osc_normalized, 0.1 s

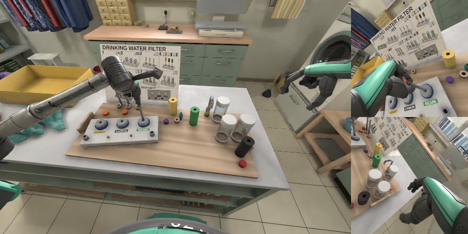R 472 -326 1122, 2 1 -100, 86 51 2, 68, tips 15 5 124, 24 89 125, 6 89 125, -10 40 66, -22 39 60. L 496 214 1030, 5 0 -100, -94 -35 -5, 0, tips 15 -36 124, 16 -57 126, 7 -45 65, -10 -42 57, -21 -41 52. Base. Head 7 45. Camera 100 10 1391, 67 9 -74, 12 -99 -1

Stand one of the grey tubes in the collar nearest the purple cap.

[0.000, 0.000, 0.000, 0.000, 0.000, 0.000, -0.42, 0.000, 0.000, 0.000, 0.000, 0.000, 0.000, 0.000, 0.000, 0.000, 0.000, 0.000, 0.000, 0.000, 0.000, 0.000, -0.003, 0.003, -0.011, 0.000, 0.000, 0.000, 1.00, 0.000, 0.000, 0.000, 0.000, 0.000, 0.000, 0.000, 0.000, 0.000, 0.000, 0.000, 0.000, 0.000, 0.000, 0.000, 0.000, 0.000, 0.000, 0.000, 0.000]
